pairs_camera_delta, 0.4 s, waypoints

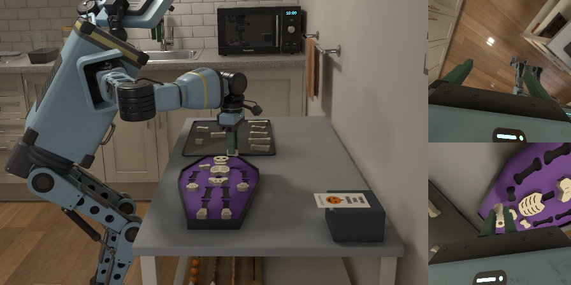R 58 20 1504, 3 95 31, -33 31 -89, 17. L -269 -487 2272, 3 95 31, 32 28 -91, 110. Base. Camera 555, -3 -95 -31

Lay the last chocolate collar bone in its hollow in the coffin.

R: position x=+9 y=+24 z=-32 rotation rx=-0.3 ry=+1.8 rz=+0.3 grip=-5 | L: position x=+0 y=+0 z=+0 rotation rx=+0.0 ry=+0.0 rz=+0.0 | base forward=+0 left=+0 turn_left=+0.0
